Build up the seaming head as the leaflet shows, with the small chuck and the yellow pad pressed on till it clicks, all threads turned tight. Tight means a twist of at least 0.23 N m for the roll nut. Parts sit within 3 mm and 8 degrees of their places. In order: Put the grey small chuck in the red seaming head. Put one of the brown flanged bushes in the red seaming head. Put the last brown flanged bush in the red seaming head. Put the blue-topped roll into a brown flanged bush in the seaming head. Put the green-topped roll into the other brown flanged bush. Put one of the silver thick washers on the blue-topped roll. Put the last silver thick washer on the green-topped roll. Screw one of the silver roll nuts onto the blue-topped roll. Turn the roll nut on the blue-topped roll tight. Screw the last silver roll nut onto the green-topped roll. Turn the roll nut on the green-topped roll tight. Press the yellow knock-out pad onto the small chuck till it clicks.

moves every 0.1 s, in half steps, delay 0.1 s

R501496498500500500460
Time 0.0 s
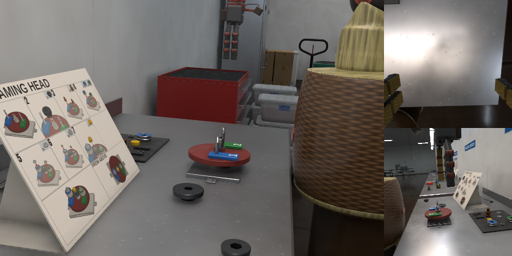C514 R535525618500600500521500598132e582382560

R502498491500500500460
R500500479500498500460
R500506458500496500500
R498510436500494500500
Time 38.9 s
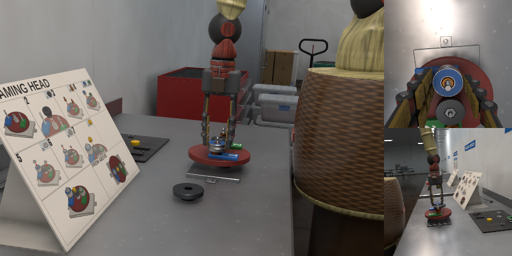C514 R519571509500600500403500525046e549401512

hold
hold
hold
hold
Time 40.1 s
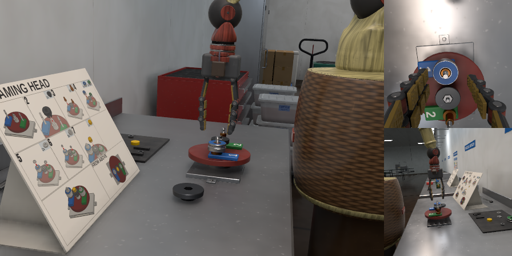C514 R516559511500600500403500525060e556393515

R420492567
R413502573
R414510575
R414514575
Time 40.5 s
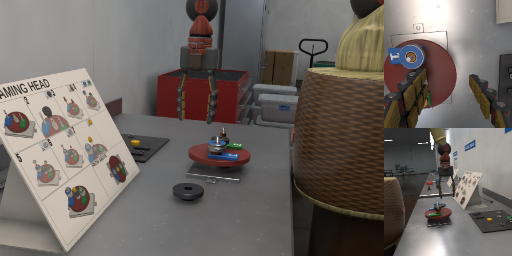C514 R500558525501600499403501525066e548397523

R416518575
R415520573
R415522573
R413524573
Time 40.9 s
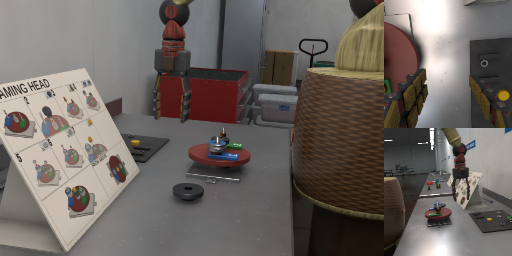C514 R482562539501600499403501525066e538407532

R413526573
R415528573
R414528571
R415528573
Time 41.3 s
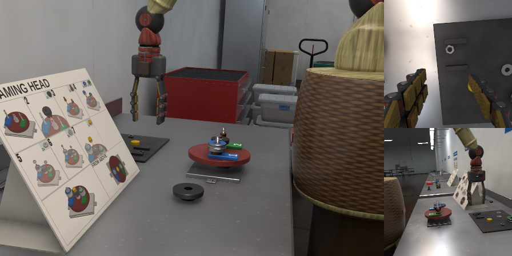C514 R465568554501600499403501525066e528419540

R414528571
R416528570
R420528567
R426524561
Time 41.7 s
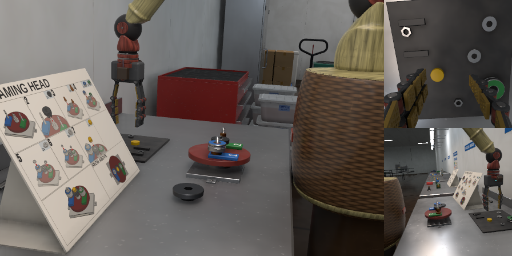C514 R447575569501600499403501525066e519434548

R438520551
R450514542
R465510531
R476504519
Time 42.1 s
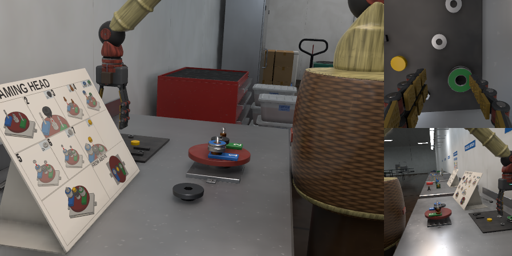C514 R435579579501600499403501525066e515447552

R490500507
R497496503
hold
R502498499
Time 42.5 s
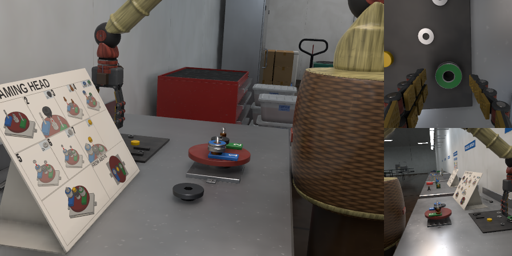C514 R433580581500600500403500525066e514449553

hold
hold
hold
R502504499
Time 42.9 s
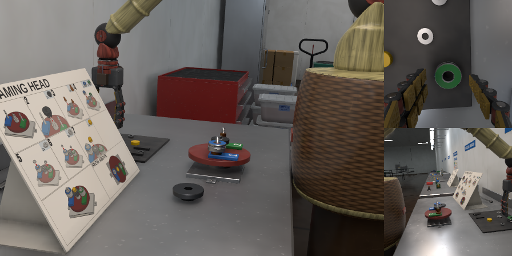C514 R432580581500600500403500525066e514449553

R502512499
R504522499
R501524498500500500470
R503522497
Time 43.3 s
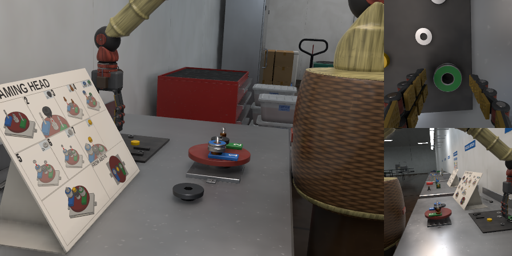C514 R432584581500600500403500525066e513452553

R502512499
hold
hold
R504496499
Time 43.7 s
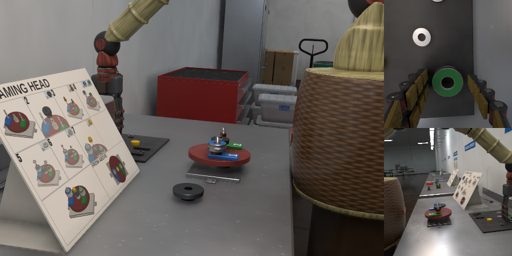C514 R432586581500600500403500525055e513454553

hold
R502498499
hold
hold
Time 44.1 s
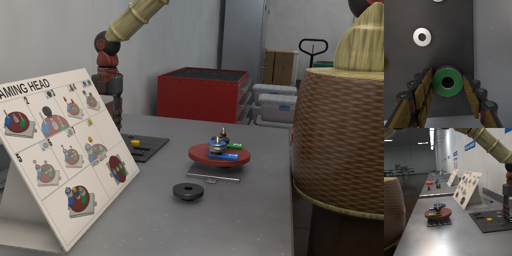C514 R432586581500600500403500525047e513454553

R502488499
R506474498
R522458489
R542446479
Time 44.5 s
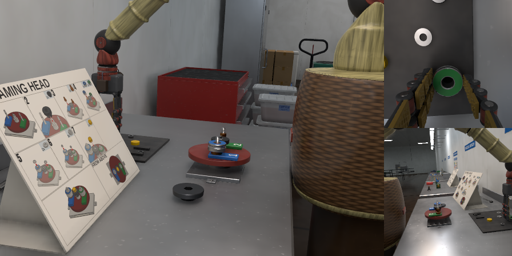C514 R433583581500600500403500525046e514449553

R570442467
R588444460
R601450454
R604456451499502498500
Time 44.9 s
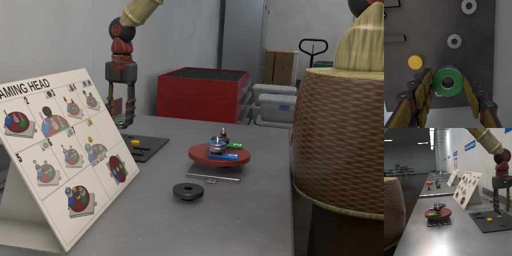C514 R449573573499600501403499525046e523430548

R604462451
R604464451
R605466453
R607466452
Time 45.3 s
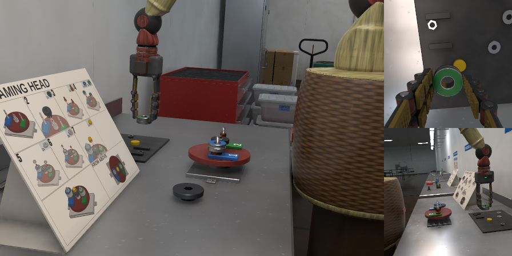C514 R470566562499600501403499526046e534414543

R608470450
R608470450
R608472450
R607474452
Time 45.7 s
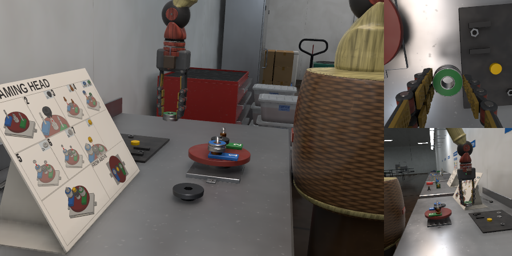C514 R491561552499600501403499526046e545402537

R607478452499502498500
R607480452
R601484454
R590486459
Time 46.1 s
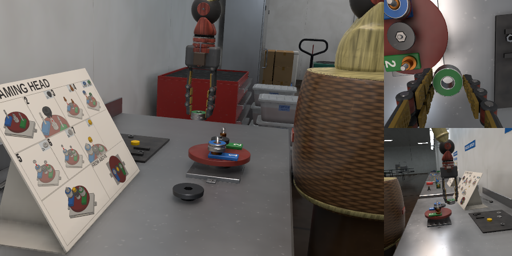C514 R512557542499600501404499526046e557393531

R575494465
R559498474
R539504484
R523504493
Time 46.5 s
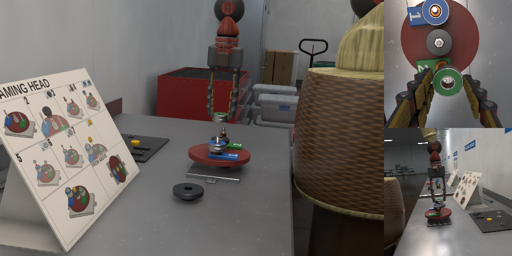C514 R524557536499600501404499526046e562391528

R510504497
hold
hold
hold
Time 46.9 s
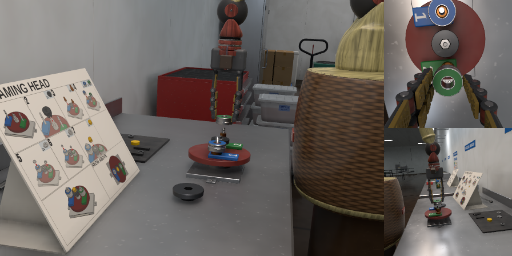C514 R525558535500600501404500526046e562391528

hold
hold
R503496503
hold
hold
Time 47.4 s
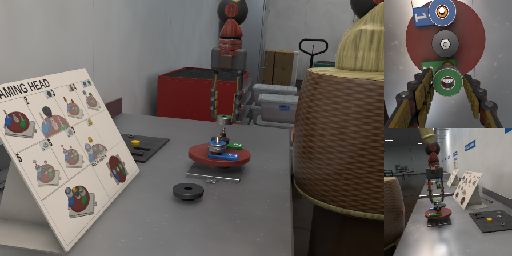C514 R525558535500600501404500526046e562391528

hold
R502502501
R502510501
R502518501
R502520501
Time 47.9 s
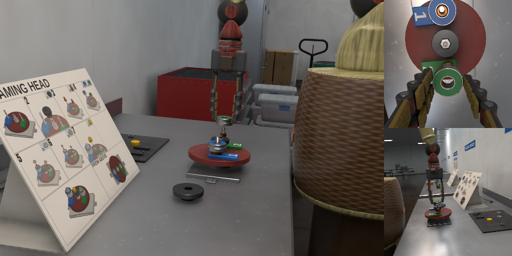C514 R525560535500600501404500526046e560393528

R502526501
R502532501
R502532501
R501526502
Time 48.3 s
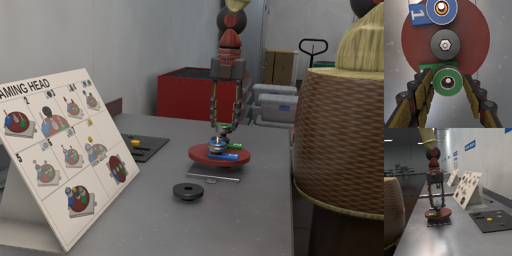C514 R525566535500600501404500526046e555398529

R504518501
R502510501
R502502501
hold
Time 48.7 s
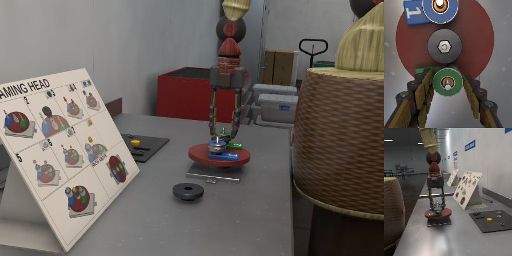C514 R525570535500600501404500526046e552400530

Re475502507
hold
hold
hold
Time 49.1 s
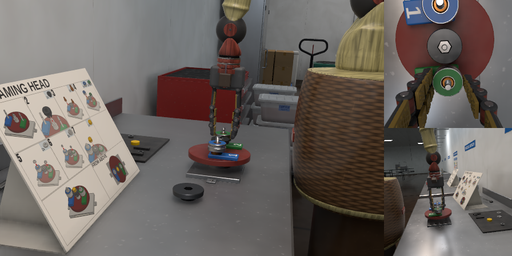C514 R525570535500600500404500526046e551400530

R502500501498502501514
hold
R502500501500500500500
hold
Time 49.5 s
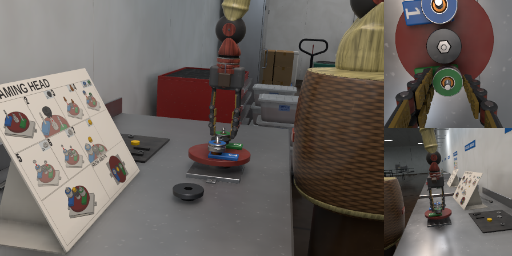C514 R525571535500600500404500527049e551400530

hold
hold
R505492503
R505482503
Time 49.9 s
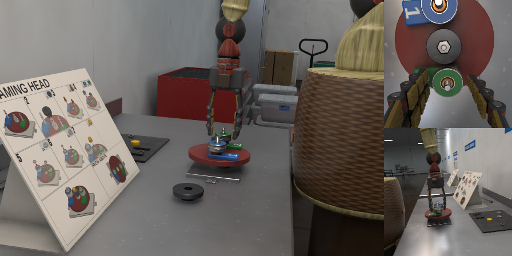C514 R525571535500600500404500527060e551400530

R502464501
R500448500
R488442503500500500484
R473450506
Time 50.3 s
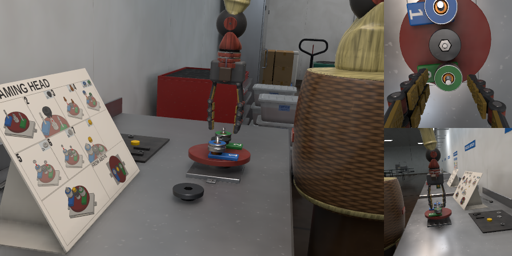C514 R525563535500600500404500527060e557394529

R445466510
R414482513500502500500
R396498514
R388508516500504500500
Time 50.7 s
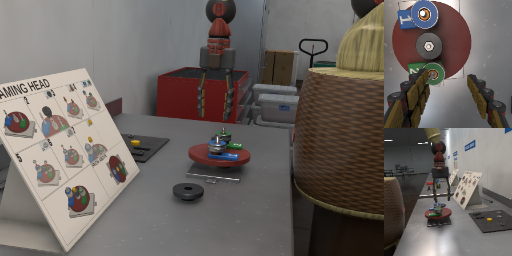C514 R512558537500600500404500528057e553394529

R390516516
R392518515499502502500
R394522514499502504500
R392524515
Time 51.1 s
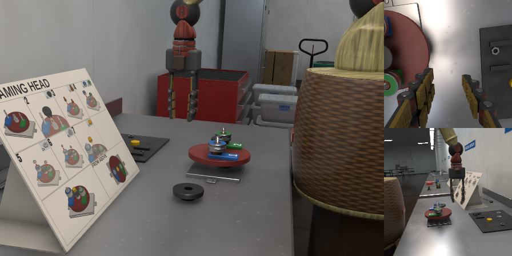C514 R489562540501600500404501529044e541404531

R392528515501504502500
R390530516
R392534515
R394534516501502504500
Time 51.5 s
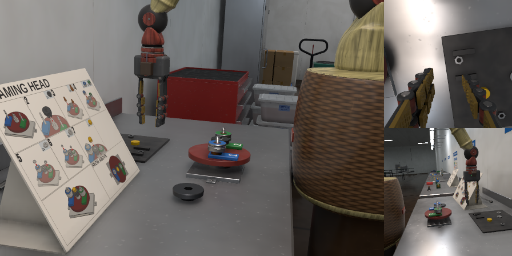C514 R466568544502600500405501531044e528417533

R394534516
R394534516499504504500
R400534515
R410532514
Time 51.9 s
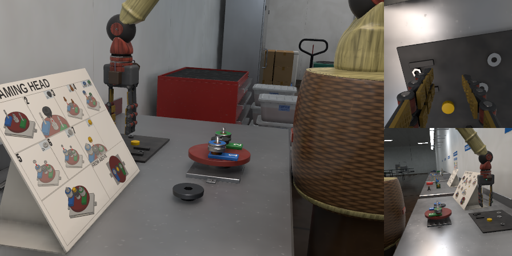C514 R444576547501600500406501533044e517434535

R424526512501502502500
R438522510501504504500
R456516507
R474510505
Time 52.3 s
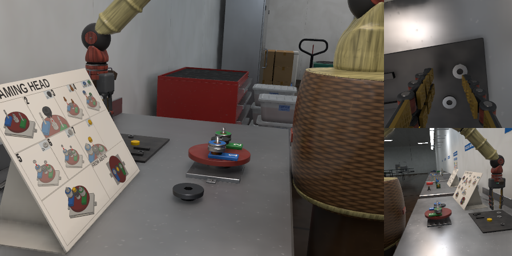C514 R429582549501600500406501535044e511447535

R488504503
R497498503
hold
hold
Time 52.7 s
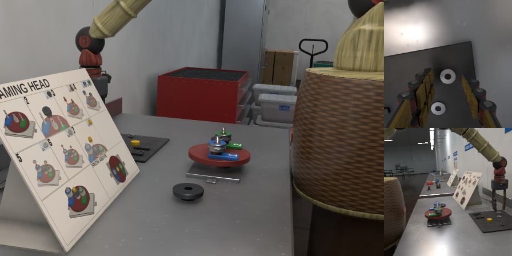C514 R426583549500600500406500535044e510449535

hold
R502504501
R502512501
R502520501
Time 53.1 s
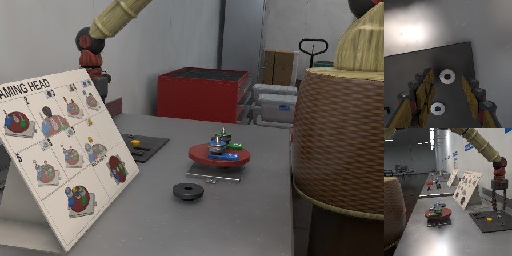C514 R426585549500600500406500535044e510451535

R503520503
R503514503
R505508503500500500472
R502502501
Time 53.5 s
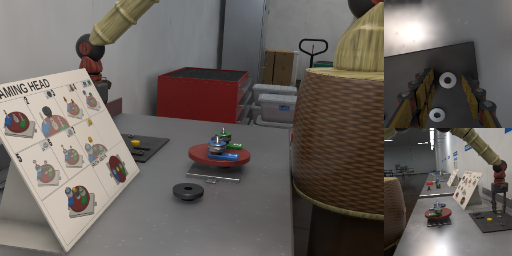C514 R426589550500600500406500535044e509453536

R502502501
hold
hold
hold
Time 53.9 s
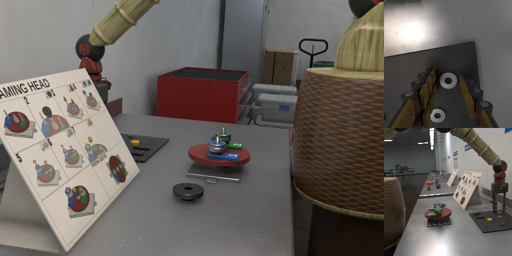C514 R426589550500600500406500535029e509454536

hold
hold
hold
hold
